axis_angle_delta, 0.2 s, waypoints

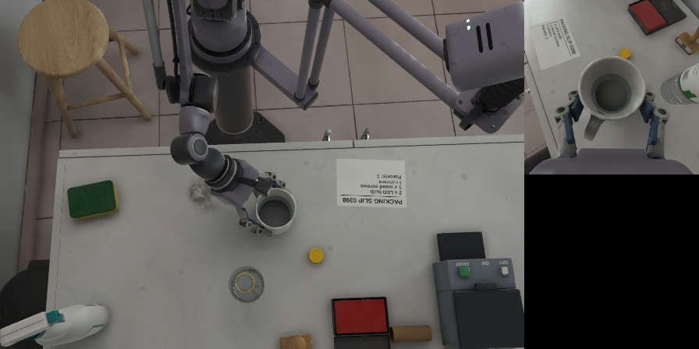R 205 340 891, -19 65 -74, 96 28 0, 76. Camera 346 442 1820, -19 -18 -97, -68 73 0

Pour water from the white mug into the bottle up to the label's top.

position: 2.7 -0.8 2.5; rotation: 0.93 0.11 -0.36 0.4; gripper: 6.6
